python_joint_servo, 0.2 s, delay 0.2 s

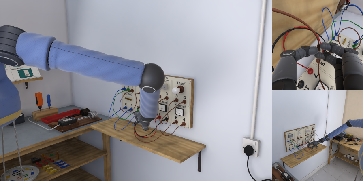R joints 56 69 -96 88 10 5 54, 875 -515 924, 80 40 -45, 21 51 83, 0, tips 0 -10 159, 15 16 161, -15 2 158. Torso joints 887. Base. Camera -832 -1059 1577, 92 31 -24, 32 -95 -1
arm.servo_j([0.983, 1.202, -1.673, 1.527, 0.172, 0.084, 0.949])
arm.gripper.move(0.000)
arm.move_thumb(0.000, -0.010, 0.159)
arm.move_index(0.015, 0.016, 0.161)
arm.move_middle(-0.015, 0.002, 0.158)
torso.move(0.887)
base.move(0.000, 0.000, 0.000)

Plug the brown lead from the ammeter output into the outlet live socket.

arm.servo_j([0.959, 1.134, -1.637, 1.393, 0.174, 0.106, 1.025])
arm.gripper.move(0.001)
arm.move_thumb(0.000, 0.003, 0.151)
arm.move_index(0.015, 0.000, 0.151)
arm.move_middle(-0.015, -0.005, 0.153)
